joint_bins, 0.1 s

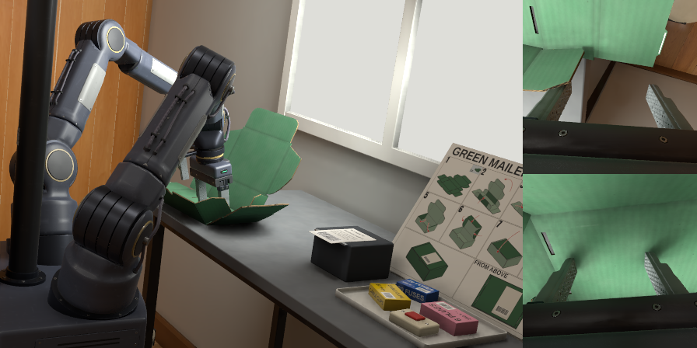R joints -42 53 8 77 -33 61 59, 452 153 16, 21 2 -98, -10 100 0, 80. L joints 16 29 -11 76 3 63 -21, 527 404 32, 19 -21 -96, -10 97 -23, 88. Torso joints 350. Base. Camera -486 -1507 524, 52 82 -21, 85 -51 13

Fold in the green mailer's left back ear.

128 128 128 128 128 128 128 186 130 116 130 148 132 109 122 205 128 128 128 128
